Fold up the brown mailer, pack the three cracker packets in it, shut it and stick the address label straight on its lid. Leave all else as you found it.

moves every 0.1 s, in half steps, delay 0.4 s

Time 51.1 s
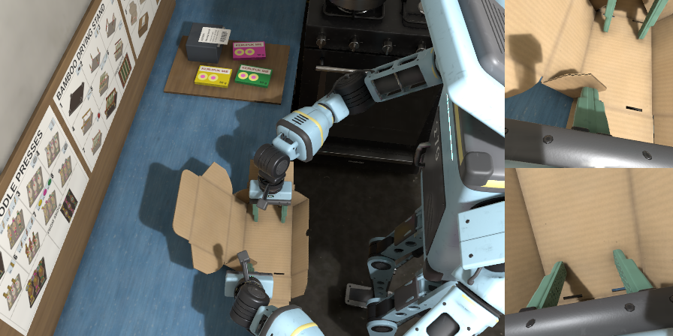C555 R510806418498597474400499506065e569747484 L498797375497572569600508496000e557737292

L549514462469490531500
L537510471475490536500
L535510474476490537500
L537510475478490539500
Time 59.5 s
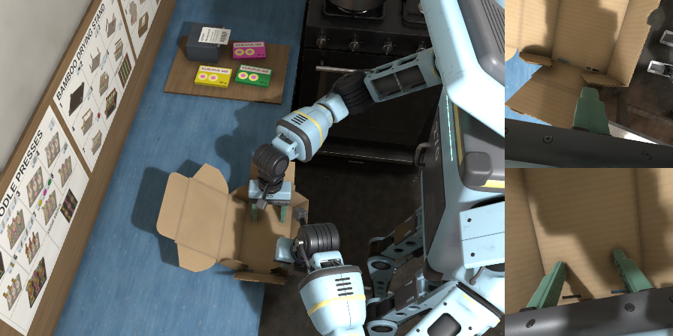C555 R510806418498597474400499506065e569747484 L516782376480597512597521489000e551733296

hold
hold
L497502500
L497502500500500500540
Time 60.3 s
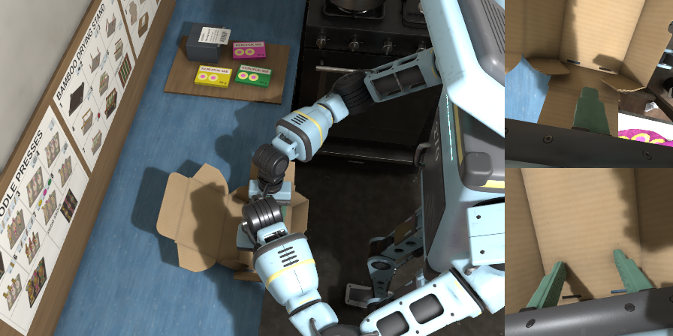C555 R510806418498597474400499506065e569747484 L505781379500600500599500488000e541731310

L498500499500500500540
L497502500500500500540
L497502500500500500538
hold
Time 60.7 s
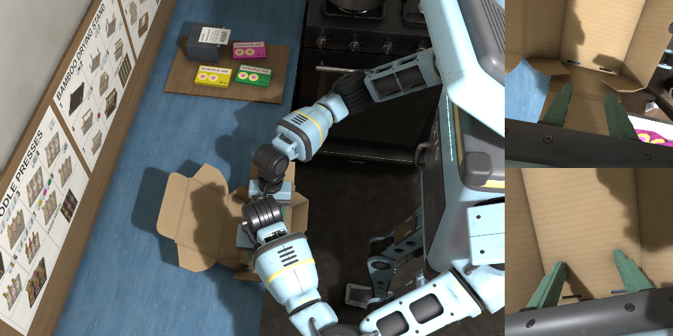C555 R510806418498597474400499506065e569747484 L505781379499600500599501488058e541731310

hold
hold
hold
L492510501499500494500
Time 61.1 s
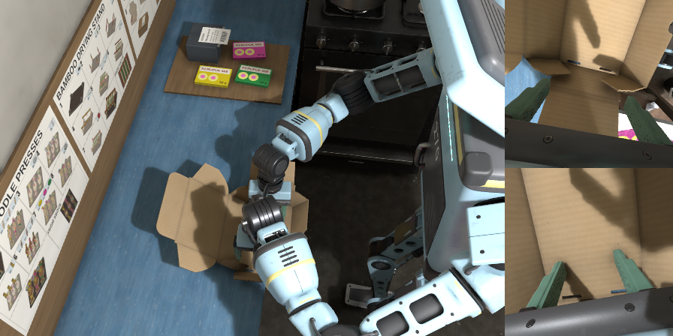C555 R510806418498597474400499506065e569747484 L505781379499600500599501488110e541731310

L478524503498500483500
L474538505497500480500
L482544504499500489500
L500538500
L518522496500500500500
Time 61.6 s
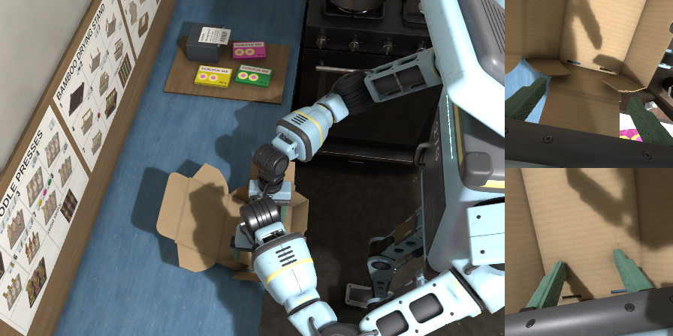C555 R510806418498597474400499506065e569747484 L503783379505600499599495488110e540731313

L529522495500500503500
L521528496501500511500
L508528499500500513500
L504524498
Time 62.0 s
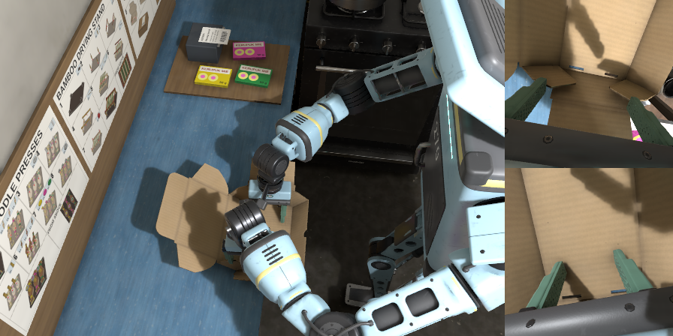C555 R510806418498597474400499506065e569747483 L502788380508600499599492488110e540732316

hold
hold
hold
L503526502500500500460
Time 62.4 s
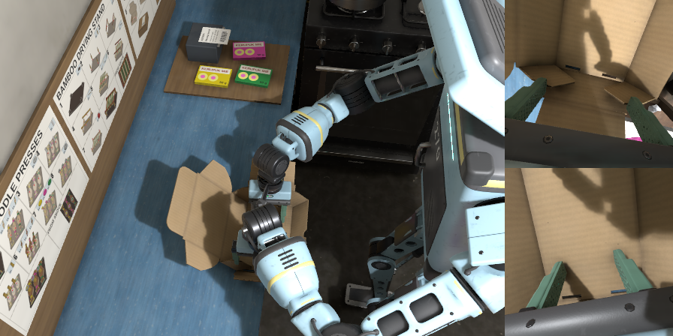C555 R510806418497597474400499506065e569747484 L504789379499600500599501488109e542734312

L504532505500500500460
L505536506501500498460
L505538506500500497460
L504538508498500499460
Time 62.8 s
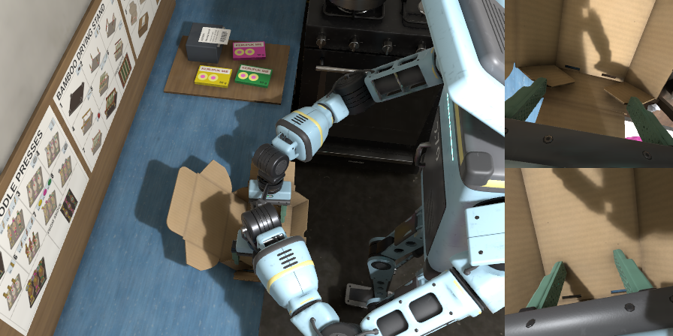C555 R510806418498597474400499506065e569747484 L504790380499600500599501488100e542734312

L502536507498500499464
L502532504
L502524501
L502526501501500498500
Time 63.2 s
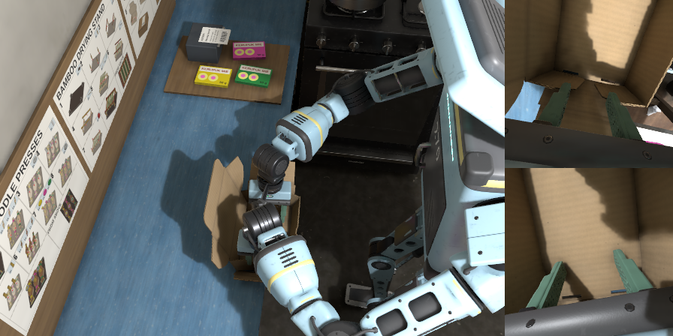C555 R510806418498597474400499506065e568747484 L505793382499600500599501488030e543736314

hold
L502528501
hold
hold
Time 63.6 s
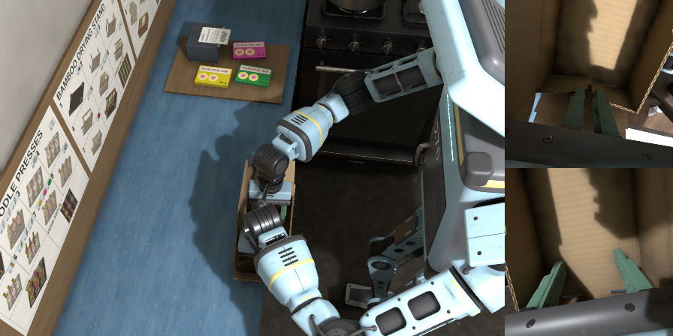C555 R510806418498597474400499506065e568747484 L505795382499600500599501488013e543736315

R503470500499506504491
R501414498497510513500
R494372505494510518500
R493370515489508514500
R493374525481504511500
R492376534477502507500
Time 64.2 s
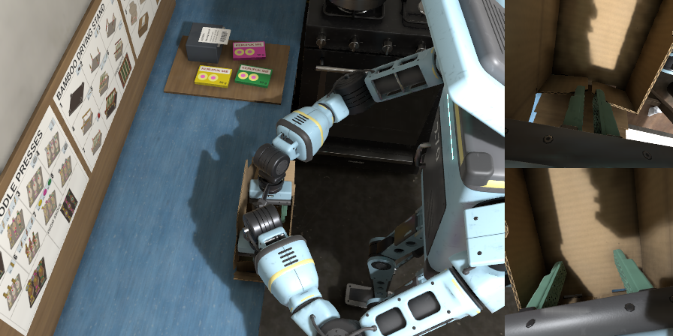C555 R510798418492596474401495510056e569747488 L505795382499600500599501488013e543737315

R484378538475500506500
R470384535472498504500
R445396529472496494500
R425416519475494481500
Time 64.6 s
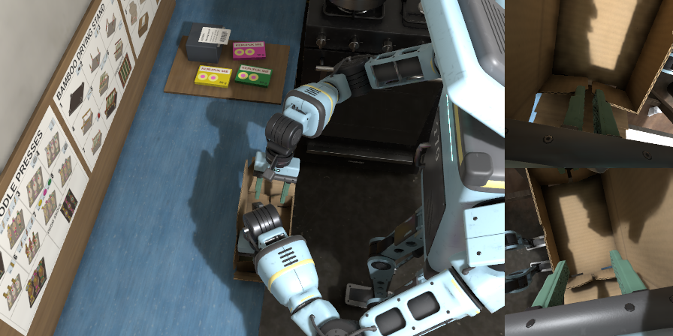C555 R509770423482591463402487515056e570740499 L505795382499600500599501488013e543737315

R422458493479494479500
R435500470482496484500
R460532460492498491500
R482544464
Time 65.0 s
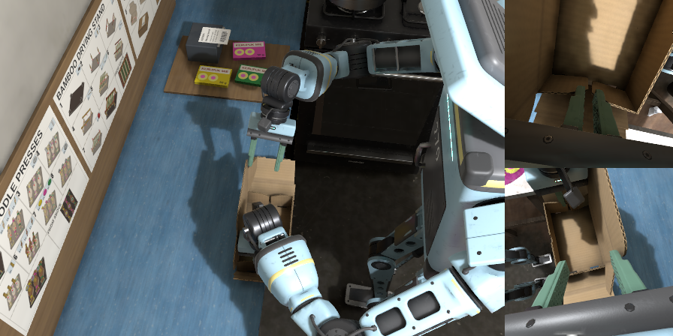C555 R502749429484584447402491515056e565731501 L505795382499600500599501488013e543737315

R493534480500500500500
hold
R497506500
hold
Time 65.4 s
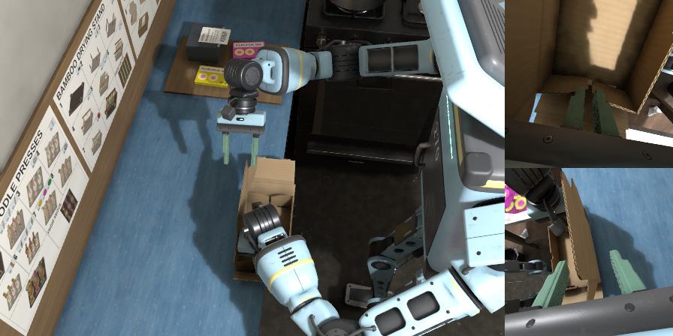C555 R491748423495579439401503512056e559729491 L505795382499600500599501488013e543737315

hold
hold
R494504501
R493506502
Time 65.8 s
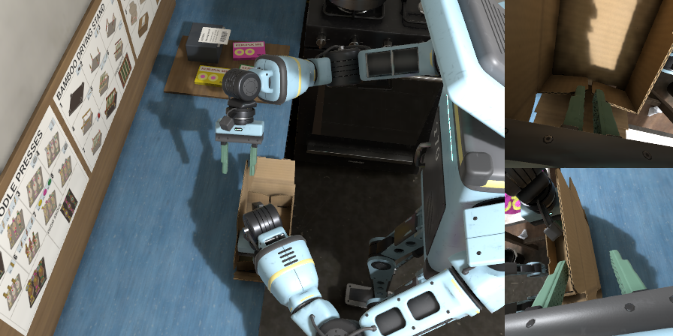C555 R491751421494579439401502512056e559730490 L505795382499600500599501488013e543737315

hold
hold
hold
R497502500500500500460
R497504500500500500460
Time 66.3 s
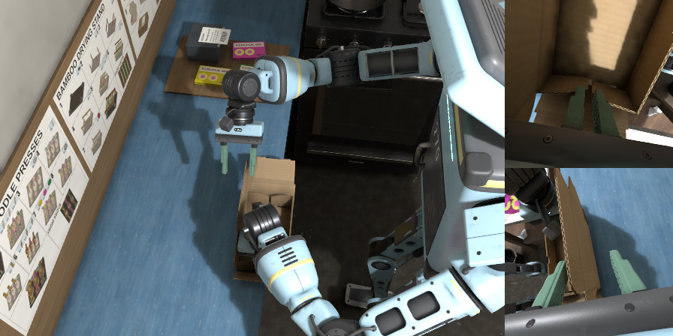C555 R490751421494579439401502512056e559730490 L505795382499600500599501488013e543737315

R497504500500500500460
R497504500500500500460
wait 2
R494502501
hold
